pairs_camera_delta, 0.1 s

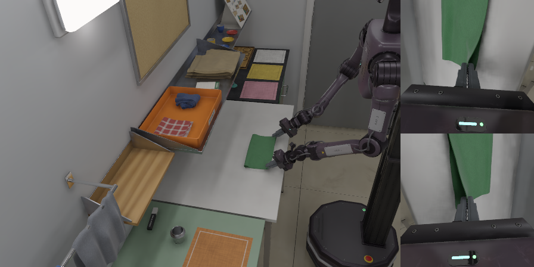R 442 13 2105, -71 49 51, -68 -68 -28, 2. L 367 173 1901, -64 37 67, 68 68 28, 2. Base. Camera 1324, -8 -80 -59

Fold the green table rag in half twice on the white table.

R: position x=-2 y=-2 z=-1 rotation rx=+0.3 ry=-0.1 rz=+0.1 grip=+20 | L: position x=-2 y=-2 z=+0 rotation rx=+0.0 ry=+0.0 rz=+0.0 grip=+20 | base forward=+0 left=+0 turn_left=+0.0
